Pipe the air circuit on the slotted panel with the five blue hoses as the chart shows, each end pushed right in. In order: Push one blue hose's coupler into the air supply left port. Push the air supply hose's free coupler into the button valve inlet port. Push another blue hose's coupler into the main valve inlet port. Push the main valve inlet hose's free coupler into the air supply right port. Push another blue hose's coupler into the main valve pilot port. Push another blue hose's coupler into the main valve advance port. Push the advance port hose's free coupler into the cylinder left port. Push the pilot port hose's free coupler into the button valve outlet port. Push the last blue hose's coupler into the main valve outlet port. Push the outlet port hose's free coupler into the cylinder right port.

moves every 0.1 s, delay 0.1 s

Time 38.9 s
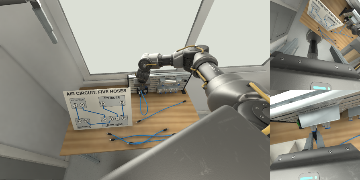C552 R510664387498596529600500508013e567574356 L436534310500600500589500546110e428462237 E473551

hold
R500498497500500500514
R500498497500500500513
hold
hold
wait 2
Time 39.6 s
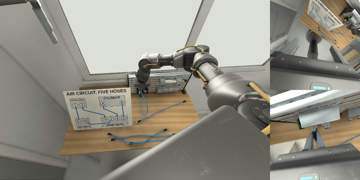C552 R511664387498596529600500508013e568574356 L436535310500600500589500546110e428462237 E473551

hold
hold
R500499500
R500491498
R503482495
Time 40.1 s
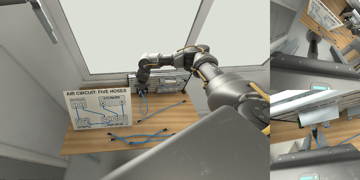C552 R511663386498596529600500508026e568574356 L436534310500600500589500546110e428462238 E473551

R514476494500504500500
R527475495501508500504e523481500
R540481499502512501500e530476498
R550490502502516501500e536482494
R554498503501517500500
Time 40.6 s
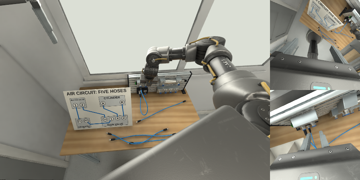C552 R524652385501595532600501494030e578565357 L436534310500600500589500546110e428462238 E473551

R556502502501518500500
R555508500502519499500
R553514498502518498500
R550519497502518498500
R550523497502518498500
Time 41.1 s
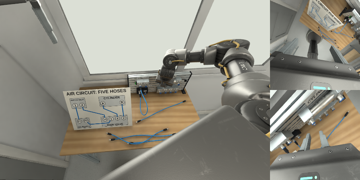C552 R554656385513594532592501461030e596564350 L436534310500600500589500546110e428462238 E473551

R549525497502517497500
R548526497502517497500
R547526496502517497500
R548526495503517497500
R548526495503517497500
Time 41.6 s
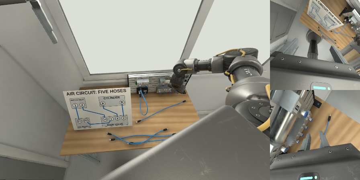C552 R581670383528592529574499433030e606570343 L436534310500600500589500546110e428462237 E473551

R547526494503517497500
R542524495503515497500
R535521496503512498500
R522518497502508499500
R512515497501504499500
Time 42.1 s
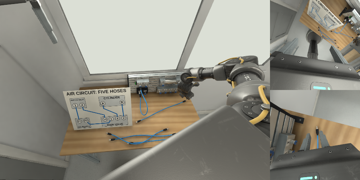C552 R603683381540589524552500415030e610576339 L436534310500600500589500546110e428462237 E473551

R504508499
hold
R500500500500500500500
hold
R500501499500501500500
R499506500500503500500
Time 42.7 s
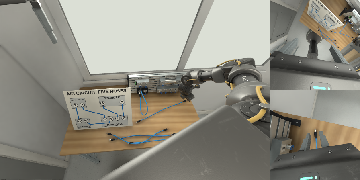C552 R605687381541588524550500414030e609578338 L436534310500600500589500546110e428462238 E473551

R499513501500505500500
R500517502500506500500
R500519502500506500500
R499518501500504500500
R500516500
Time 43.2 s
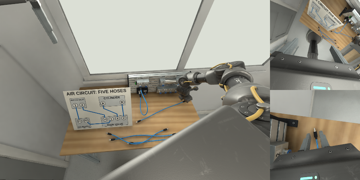C552 R605694382542588520543500410030e604584340 L436534310500600500589500546110e428462237 E473551

R500511500
R500507499
hold
R500501500
hold
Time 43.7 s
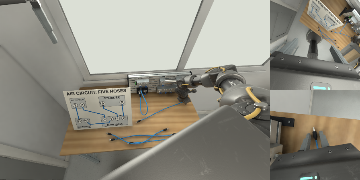C552 R605700382543588519541500409030e601588340 L436534310500600500589500546110e428462238 E473551

R500501500500500500470
hold
hold
hold
hold
hold
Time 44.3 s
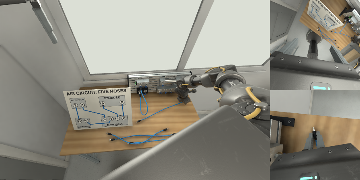C552 R605700382543588519541500409012e601588340 L436534310500600500589500546110e428462238 E473551

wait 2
R501492500e503492502
R501482499e508485502
R500473498500498501500
R500468495500494501500
R500463490500489501500
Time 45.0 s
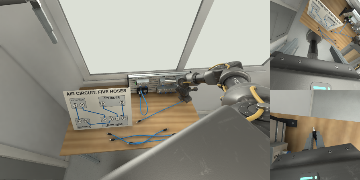C552 R605693381542589520543500410012e605583340 L436535310500600500589500546110e428462237 E473551

R499461486500486502500
R499459484500483503500
R498459483500482502500
R497459483500482502500
R495460484500482502500
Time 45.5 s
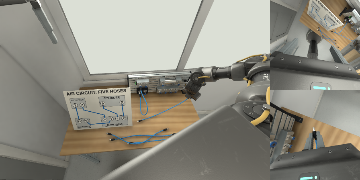C552 R605671374532590531566502425012e623566330 L436534310500600500589500546110e428462238 E473551

R493464485501482502500
R490469487501482501500
R485482493501483501500
R479495500501482500500
R472510509500482500500
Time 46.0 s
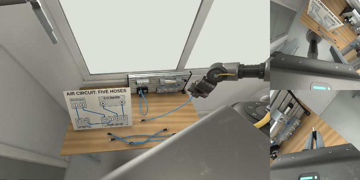C552 R600654367518590540587505451012e635556317 L436534311500600500589500546110e428462238 E473551

R467523515500483499500
R464530518500483499500
R464533519501483499500e477520525
R465534518501484499500
R467534517501485498500
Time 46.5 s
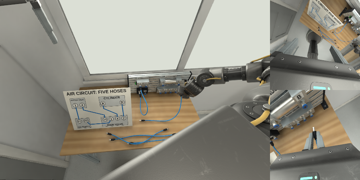C552 R582666374505589544598503482012e627564326 L436534310500600500589500546110e428462237 E473551

R470533514501486498500
R474530513502488499500
R482526513501491499500
R489521513501495500500
R495515511500498500500
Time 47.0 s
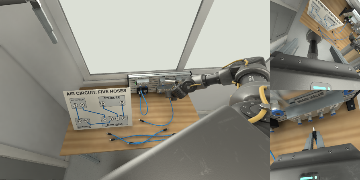C552 R567683383497589546600500506012e614576336 L436534310500600500589500546110e428462237 E473551

R498509508500499500500
R499503504
hold
hold
R500500500
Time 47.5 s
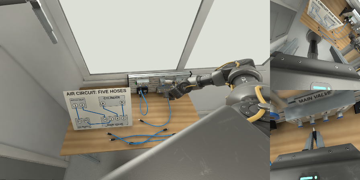C552 R566688386496588547600500508012e610579338 L436534310500600500589500546110e428462238 E473551

hold
R500501502
R500501503
R500500504
R500499505501500500508
R499500505
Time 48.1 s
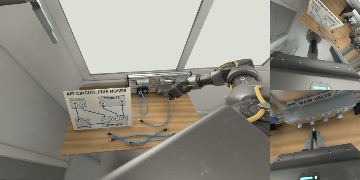C552 R566688388496588547600500508012e609579338 L436534310500600500589500546110e428462238 E473551

R499500505
R499500507
R499499510
R499499511
R499499511
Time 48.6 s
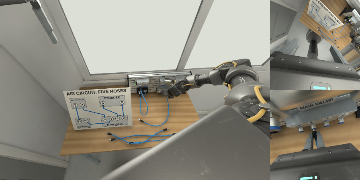C552 R565688391496588546600500509013e608580339 L436534311500600500589500546110e428462238 E473551

R500500510501500500500
R500500508
hold
hold
R500500503
R501500499
